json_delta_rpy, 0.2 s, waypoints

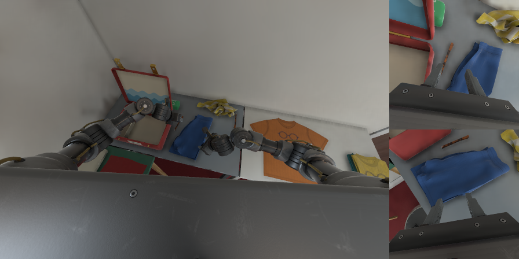R 410 -32 112, 38 36 -85, 81 -57 12, 54. L 564 141 113, 41 -22 -89, -21 -97 14, 54. Base. Head 3 61. Camera 115 4 803, 48 3 -88, 5 -100 0

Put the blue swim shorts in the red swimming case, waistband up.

{"right": {"position": {"x": 1.4, "y": -25.0, "z": 2.0}, "rotation": {"roll": -1.5, "pitch": 0.0, "yaw": 1.3}}, "left": {"position": {"x": -8.2, "y": 6.0, "z": 3.6}, "rotation": {"roll": 5.0, "pitch": -0.7, "yaw": -6.8}}, "base": {"forward": 0.2, "left": 0.0, "turn_left": 0.0}}
